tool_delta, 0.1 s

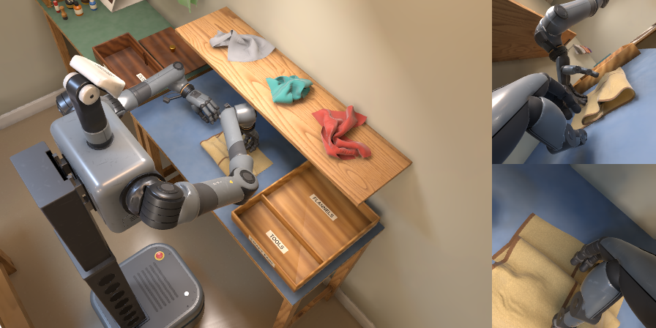R 39 1374 1036, -41 87 -28, 67 50 55, 80, tips 16 -2 124, 28 95 125, 6 95 125, -17 95 121. L -85 1374 1170, 49 78 -39, -61 63 48, 26, tips 17 -26 123, 25 -68 125, 6 -68 124, -14 -68 121. Base. Camera 2259, 4 82 57, 100 -5 0

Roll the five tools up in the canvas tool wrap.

R500499501500500500499t500500500i500500500m500500500r500500500 L500500500500500500501t500500500i500500500m500500500r500500500 B500500500
